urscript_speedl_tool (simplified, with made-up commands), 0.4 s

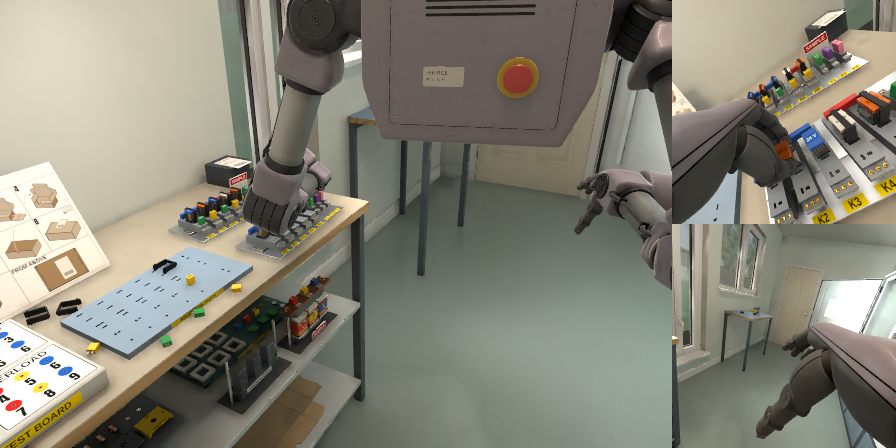R 503 444 959, -25 81 53, 40 -42 82, 96, tips 15 -12 123, 26 105 124, 5 106 125, -16 106 122, -40 102 103. L -193 582 1248, 0 100 7, 88 3 -47, 22, tips 14 -29 124, 22 -66 125, 5 -66 125, -12 -42 56, -28 -39 51. Base. Camera 655, -1 44 90, 100 3 0

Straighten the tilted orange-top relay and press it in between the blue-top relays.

right: speedl(in_tool([0.000, 0.000, 0.000, 0.00, 0.00, 0.00]), a=5)
right: rq_move(0)
right: set_thumb([0.000, 0.000, 0.000])
right: set_index([0.000, 0.000, 0.000])
right: set_middle([0.000, 0.000, 0.000])
right: set_ring([0.000, 0.000, 0.000])
right: set_little([0.000, 0.000, 0.000])
left: speedl(in_tool([-0.004, 0.003, 0.016, 0.01, 0.02, 0.00]), a=5)
left: rq_move(237)
left: set_thumb([0.000, 0.000, 0.000])
left: set_index([0.000, 0.000, 0.000])
left: set_middle([0.000, 0.000, 0.000])
left: set_ring([0.000, 0.000, 0.000])
left: set_little([0.000, 0.000, 0.000])
set_base([0.000, 0.000, 0.000])
